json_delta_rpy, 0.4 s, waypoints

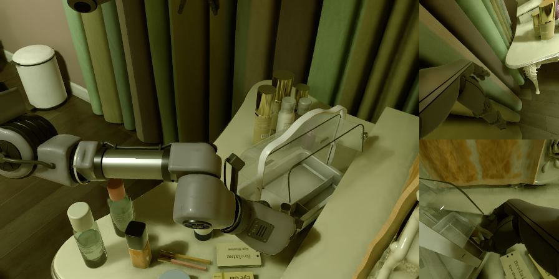R 655 -376 90, 31 65 -69, 84 -53 -13, 20, tips 15 22 125, 23 70 126, 5 43 74, -11 40 66, -27 38 59. L 487 386 215, 0 0 -100, -100 0 0, 96, tips 15 12 123, 26 -105 124, 5 -106 125, -16 -106 122, -40 -102 103. Base. Camera 512 -815 657, 1 77 -64, 100 -1 0

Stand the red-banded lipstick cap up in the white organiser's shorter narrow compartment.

{"right": {"position": {"x": -33.2, "y": -51.0, "z": 44.3}, "rotation": {"roll": 0.1, "pitch": 0.0, "yaw": 0.1}, "thumb": {"thumb_x": 0.1, "thumb_y": -0.4, "thumb_z": 0.0}, "index": {"index_x": 0.2, "index_y": 0.0, "index_z": 0.0}, "middle": {"middle_x": 0.0, "middle_y": 0.0, "middle_z": 0.4}, "ring": {"ring_x": 0.0, "ring_y": 0.0, "ring_z": 0.1}, "little": {"little_x": -0.3, "little_y": 0.0, "little_z": -0.4}}, "left": {"position": {"x": -0.2, "y": 0.0, "z": -0.2}, "rotation": {"roll": 0.1, "pitch": 0.0, "yaw": 0.0}}, "base": {"forward": 0.2, "left": 0.1, "turn_left": 0.0}}
